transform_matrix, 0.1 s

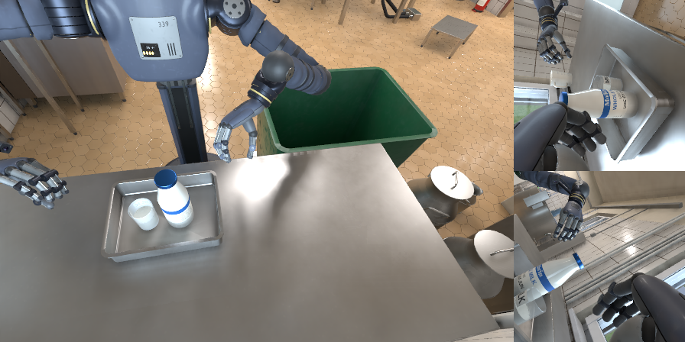R 549 -226 162, 51 59 -62, -7 75 66, 41, tips 16 19 124, 21 74 125, 4 75 125, -12 75 121, -28 78 109. L 495 180 171, 58 0 -81, 0 100 0, 40, tips 15 -19 124, 21 -74 125, 3 -74 125, -13 -75 121, -28 -77 109. Camera 894 120 651, -57 16 -80, 19 98 6
right matrix: -0.856 -0.072 0.512 0.549 0.292 0.750 0.593 -0.226 -0.427 0.657 -0.621 0.162; gripper: 0.041; thumb: 0.016 0.019 0.124; index: 0.021 0.074 0.125; middle: 0.004 0.075 0.125; ring: -0.012 0.075 0.121; little: -0.028 0.078 0.109
left matrix: -0.813 -0.004 0.582 0.495 -0.005 1.000 0.000 0.180 -0.582 -0.003 -0.813 0.171; gripper: 0.040; thumb: 0.015 -0.019 0.124; index: 0.021 -0.074 0.125; middle: 0.003 -0.074 0.125; ring: -0.013 -0.075 0.121; little: -0.028 -0.077 0.109

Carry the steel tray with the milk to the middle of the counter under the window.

done
